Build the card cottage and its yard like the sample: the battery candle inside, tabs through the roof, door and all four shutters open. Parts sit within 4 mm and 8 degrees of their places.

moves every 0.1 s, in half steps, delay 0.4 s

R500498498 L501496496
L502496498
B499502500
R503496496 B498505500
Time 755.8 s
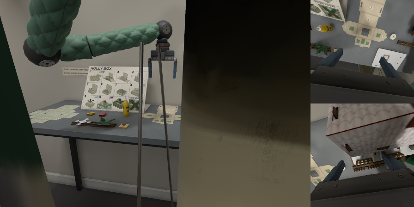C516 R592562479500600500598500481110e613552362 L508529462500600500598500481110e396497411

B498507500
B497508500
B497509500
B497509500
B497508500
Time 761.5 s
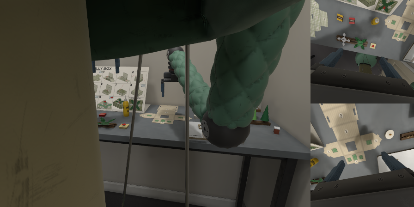C516 R522555466501600500598499480110e544545350 L437522450500600500598500480110e327490400

B480552499
B482549499
B483546499
B484543500
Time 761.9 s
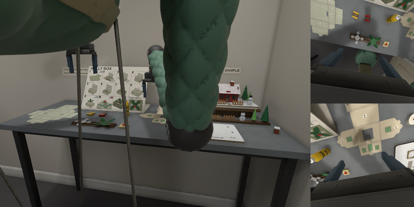C516 R498555462501600500598499480110e520545346 L413522446500600500598500480110e304490397

B484540500
B486536500
B488532500
B490528499
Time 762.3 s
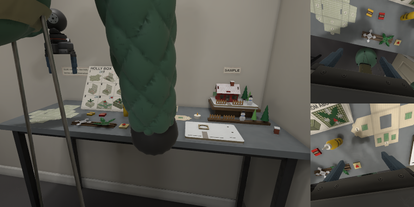C516 R474555458501600500598499480110e494545342 L390522442500600500598500480110e277490393

B492522499
B493517500
B495513500
B497508500
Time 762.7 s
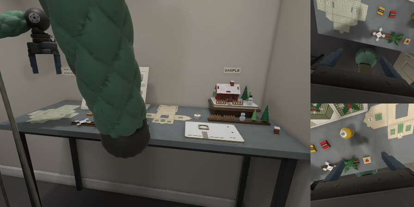C516 R460555456501600500598499480110e479545339 L375522440500600500598500480110e263490391

hold
hold
hold
hold
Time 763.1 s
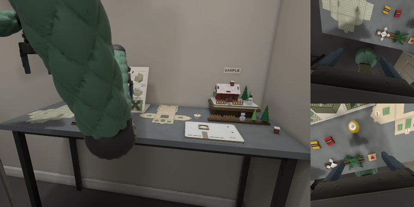C516 R454555455501600500598499480110e473545338 L370522439500600500598500480110e257490390

hold
hold
hold
R502496502
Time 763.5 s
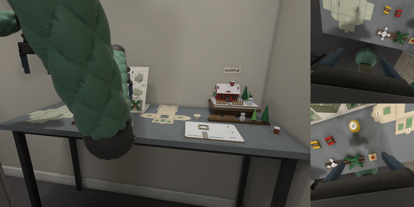C516 R454555455500600500598499480110e473545338 L370522439500600500598500480110e256490389

R500492508502500500500e513490519
R497490514504502499500e524488523
R496488520506502499500e529484528
R495484525506502499500e536480534
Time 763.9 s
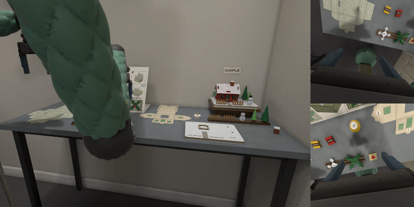C516 R454555455501600500598499480110e473545339 L369522439500600500598500480110e256490389

R494480529506502499500e543474539
R494482531508504500500e550470543
R496482532508506500500e556466544
R499482535508508500500e564458548
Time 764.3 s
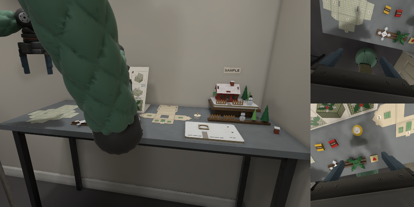C516 R453553460501600503598499479110e479543343 L370522439500600500598500480110e256490389

R503484533508508502500e569452551
R508486532506510501500e574446550
R516490532504512501500e578440550
R523492529504516503500e581432551
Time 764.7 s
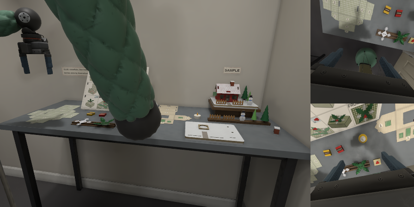C516 R451550467503600508597499475110e492536350 L369522439500600500598500480110e256490389

R534498523502518502500e583430545
R547500522502522502500e585422542
R556502517500526502500e582420537
R571504514498530502500e583414533
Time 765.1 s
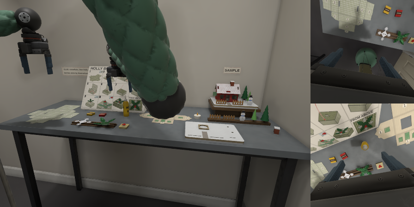C516 R454548474504599511594501466110e509525359 L370522439500600500598500480110e256490389

R582504508497532504500e580412526
R595504505497536504500e580410518
R604502501495538503500e575410513
R613502496495542503500e571410510
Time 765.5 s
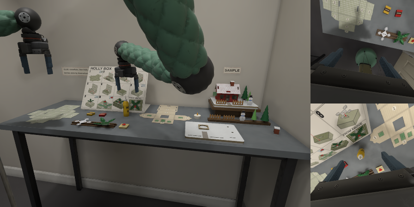C516 R463550478505599511588501452110e524512364 L370522439500600500598500480110e256490389

R622498494495544503500e567410503
R624496490495546503500e560416498
R627490487497548504500e556418493
R626490483497546504500e551424488
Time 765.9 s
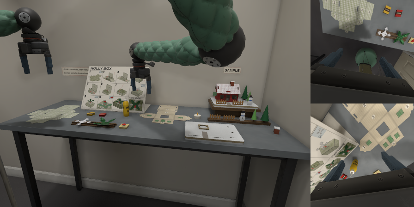C516 R486551480506600506569500427110e547489366 L370522439500600500598500480110e256490389

R624486480499546504500e546432485
R619484477499546504500e540438484
R613484476499544504500e533444486
R603484476500540502500e527450487
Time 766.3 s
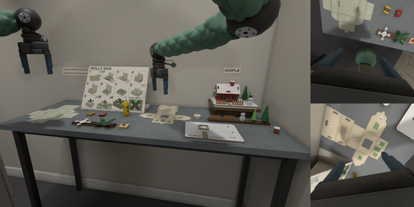C516 R510551478505600502544499410110e558475364 L370522439500600500598500480110e256489389

R593482476500538502500e523456488
R580482477502534502500e518464489
R571484480502528502500e514470493
R555488482500522502500e505484497
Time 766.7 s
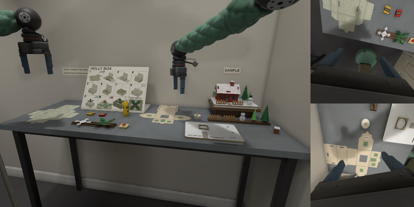C516 R534548473503600500512499401110e569460357 L370522439500600500598500480110e256489389

R542488486500518502500e502486502
R529492488500514502500e499490506
R518494493500508500500
R505494497
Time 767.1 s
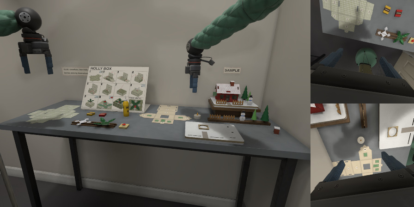C516 R553545469501600500487500401110e577449350 L370522439500600500598500480110e256490389

hold
hold
hold
hold
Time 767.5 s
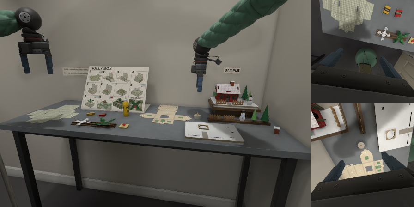C516 R557545468500600500480500402110e578447349 L370522439500600500598500480110e256490389

R495494495
R495492495
hold
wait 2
R496514497500500500460
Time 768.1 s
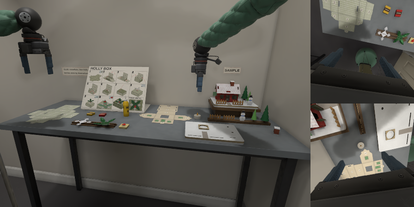C516 R557545467500600500480500402110e578447349 L370522439500600500598500480110e256490389

R496534497502500500460
R498560498502500500460
R498572500500500500471
R496584497e466546536
R498578500e467542534
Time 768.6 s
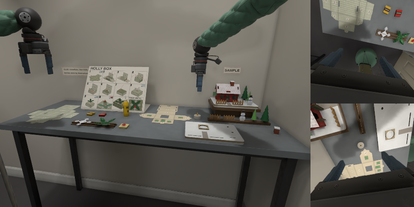C516 R557545467500600500480500402107e578447349 L370522439500600500598500480110e256490389

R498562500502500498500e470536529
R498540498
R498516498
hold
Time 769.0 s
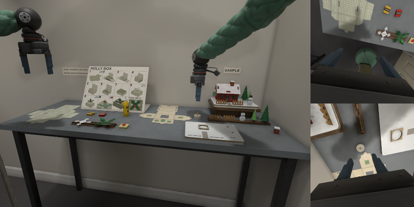C516 R557563467500600499480499402056e574456352 L370522439500600500598500480110e256490389

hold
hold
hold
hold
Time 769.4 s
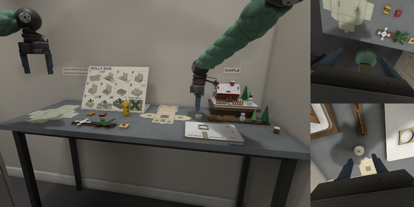C516 R557571467500600500480500402056e572459353 L370522439500600500598500480110e256489389

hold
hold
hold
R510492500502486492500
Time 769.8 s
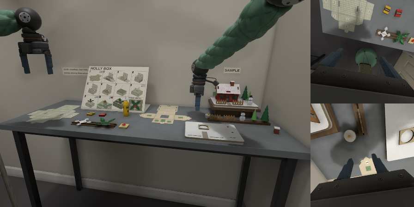C516 R557571467500600500480500402056e572459353 L370522439500600500598500480110e256489389

R520488500505472487500
R526488501506466483500
R531490500506466481500
R533492500506466483500
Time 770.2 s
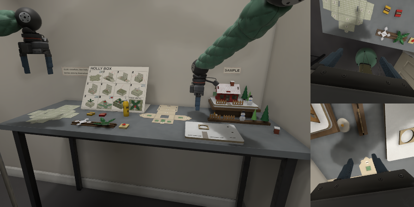C516 R557571467501600501481501402056e572459353 L370522439500600500598500480110e256489389

R535494501506464483500
R535496501508464481500e498496508
R533498500508464481500e498494508
R534496503506464481500
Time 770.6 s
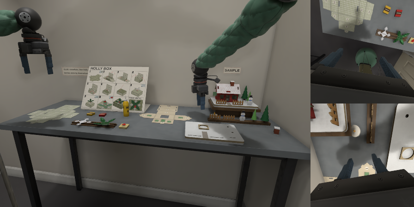C516 R563569468512599506506505400056e573457352 L370522439500600500598500480110e256489389

R532496502506466483500
R533498500506466483500
R533498500508464481500
R530496504508464481500
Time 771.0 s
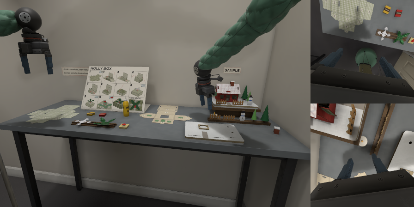C516 R571569469524596517536507407056e576454350 L370522439500600500598500480110e256489389

R528498504506466483500
R524500503506466483500e497502505
R518500502505470485500e496502507
R510498500504482491500
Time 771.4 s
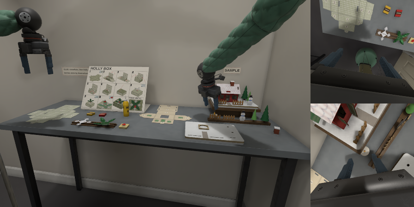C516 R578570469529592527557505418056e578453347 L370522439500600500598500480110e256489389

hold
hold
hold
R496510499500500498500
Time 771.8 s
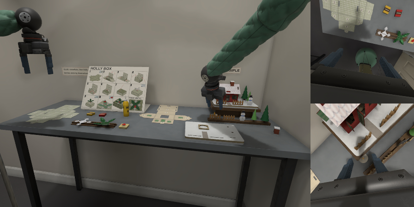C516 R583571470532587537575500433056e579452345 L370522439500600500598500480110e256490389

R494524501
R494540501
R498546500
R498540498e474530529
R496528497e478522526
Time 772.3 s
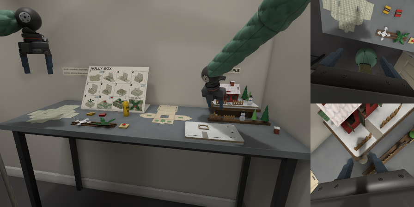C516 R583572471533587538575500434056e578454345 L370522439500600500598500480110e256490389

hold
R499500496
R498494498
R498496498500500500477
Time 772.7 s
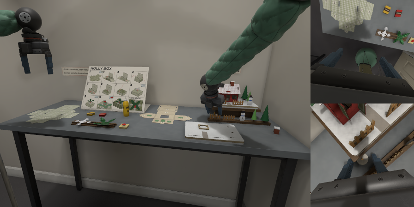C516 R583581471533587537575500434056e576458347 L370522439500600500598500480110e256489389

hold
hold
hold
R496492497
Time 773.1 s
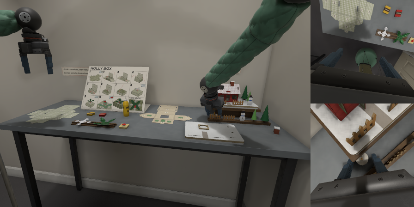C516 R583583471533587538575500434056e575459348 L370522439500600500598500480110e256490389

R497472495500502500500
R494448491500508500497
R486424479500518500500e512470490
R479410465500528500500e517464487
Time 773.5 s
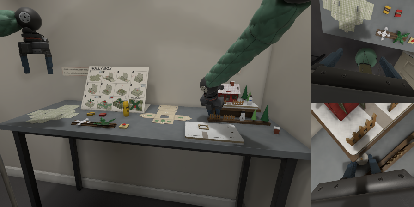C516 R583583471533587538575500434035e576459348 L370522439500600500598500480110e256490389

R475414452500534500500e516470483
R465438442500538500500e508488489
R473464460500528500500e500498502
R487486483e493506513
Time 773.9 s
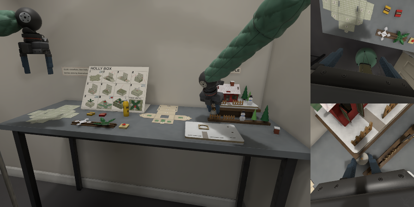C516 R581575469535587535571500430036e578455345 L370522439500600500598500480110e256490389

hold
hold
hold
hold
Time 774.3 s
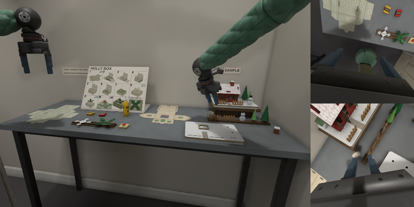C516 R576561459543587526552500414032e582449339 L370522438500600500598500480110e256489389

hold
hold
hold
hold
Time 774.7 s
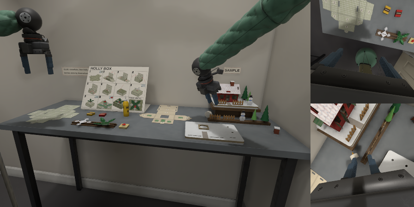C516 R576561459543587526552500414032e582449339 L370522439500600500598500480110e256489389

R491514513497488504520
R487530526494476507500
R483540533492468509500
R482544537492468509500
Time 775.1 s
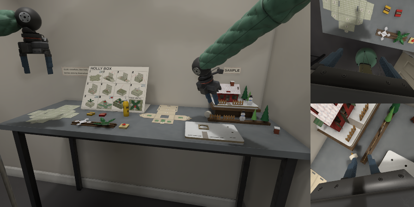C516 R576561459543587526552500414032e582449339 L370522439500600500598500480110e256489389

R491554535494474507500
R498562532494480507500e458538555
R506556522497488504500e461536549
R507538514e468532538
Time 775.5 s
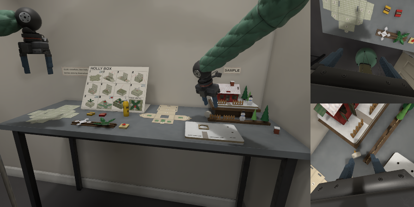C516 R574567464535589528564500423052e580451343 L370522439500600500598500480110e256489389

R505522503
hold
hold
R498494498500500500480
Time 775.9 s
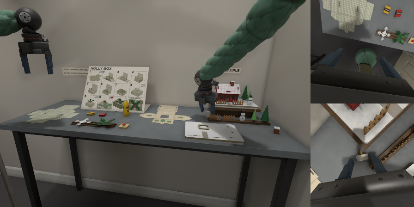C516 R573580471526592529574500433052e575457350 L370522439500600500598500480110e256489389

R498496498
hold
hold
R496494497
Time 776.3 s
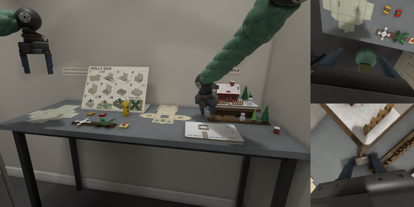C516 R574583472526592530575500433052e573459352 L370522439500600500598500480110e256489389

R493480493500500500496
R488462487
R485440483
R482428476500502500500e517470487
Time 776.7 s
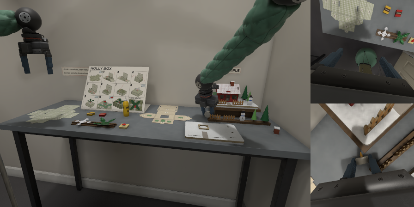C516 R574583472526592529575500433036e573459352 L370522439500600500598500480110e256489389

R485432462500512500500e518472483
R488448451500522500500e516478481
R493474444500530500500
R499490443500534500500
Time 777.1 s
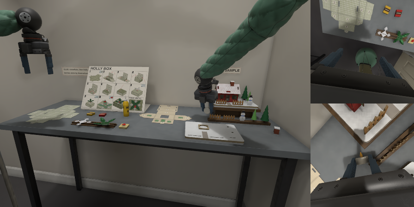C516 R572572469526592529574500433036e578453346 L370522439500600500598500480110e256489389

R500500441498536500500
R499500443500534500500
R500500441500536500500
R500500439500536500500e502506492
